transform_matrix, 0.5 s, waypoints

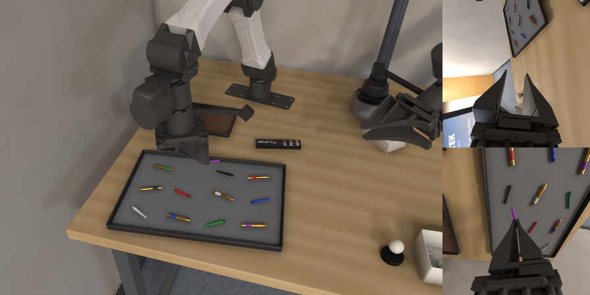R 434 -279 862, 2 6 -100, 82 57 5, 5. L 293 12 939, 73 -52 -45, -39 23 -89, 36. Camera 958 12 1398, -69 -33 -64, -43 90 0
right matrix: -0.572 0.820 0.019 0.434 0.819 0.570 0.065 -0.279 0.042 0.052 -0.998 0.862; gripper: 0.005
left matrix: -0.566 -0.387 0.728 0.293 -0.824 0.231 -0.518 0.012 0.032 -0.893 -0.450 0.939; gripper: 0.036

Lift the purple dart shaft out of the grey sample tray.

right matrix: -0.563 0.827 -0.010 0.389 0.796 0.545 0.264 -0.116 0.224 0.141 -0.964 0.894; gripper: 0.000
left matrix: -0.566 -0.388 0.727 0.293 -0.824 0.233 -0.517 0.012 0.032 -0.892 -0.452 0.939
